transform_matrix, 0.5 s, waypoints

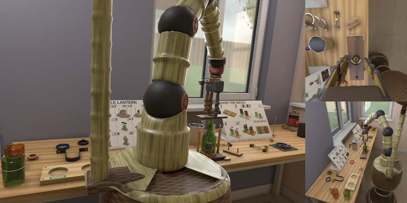R 423 -438 256, 1 0 -100, -100 -4 -1, 53. Base. Camera -538 235 486, 93 -32 -16, -32 -95 6
matrix: 0.044 -0.999 0.008 0.423 -0.999 -0.044 -0.001 -0.438 0.002 -0.008 -1.000 0.256; gripper: 0.053
base: 0.000 0.000 0.000

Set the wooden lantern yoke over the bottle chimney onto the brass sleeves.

matrix: 0.044 -0.999 0.007 0.423 -0.999 -0.044 0.000 -0.436 0.000 -0.007 -1.000 0.220; gripper: 0.043
base: 0.000 0.001 0.000
